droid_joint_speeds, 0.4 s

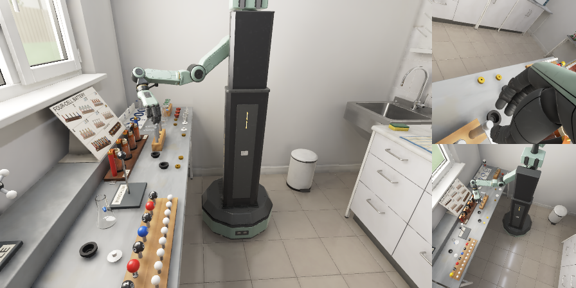R joints -111 48 50 37 -102 -94, -250 547 186, 0 1 -100, -86 -52 0, 27, tips 19 33 149, 31 79 150, 9 79 150, -13 48 79. Torso joints 739. Base. Camera -1492 292 627, 90 -7 -44, -7 -100 1

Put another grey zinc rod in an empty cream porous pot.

[0.00, 0.00, -0.03, 0.00, 0.02, -0.03, 0.76, 0.000, 0.000, 0.000, 0.000, 0.000, 0.000, 0.000, 0.000, 0.000, 0.000, 0.000, 0.000, 0.000, 0.000, 0.000, 0.000]
